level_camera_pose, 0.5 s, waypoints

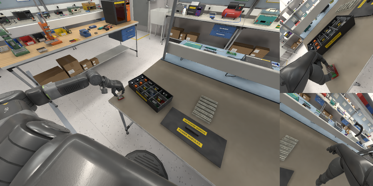R 540 249 105, 0 100 0, 79 0 62, 96, tips 15 -12 123, 21 106 124, 4 106 125, -13 107 122, -28 104 102. L -151 523 433, 2 100 1, -86 2 -51, 16, tips 15 -25 124, 15 -68 126, 7 -43 74, -10 -40 66, -21 -40 60. Base. Head 23 49. Camera 1423, 0 76 65, 100 1 0
R635562276500600500579500562096t500500500i500500500m500500500r500500500l500500500 L462631358502600501414502449016t500500500i500500500m500500500r500500500l500500500 B500500500 E500500

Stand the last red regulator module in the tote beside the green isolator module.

R635562276500600501579500562096 L462631358502600501414502449000t501486497i502515496m500500497r500500497l500500497
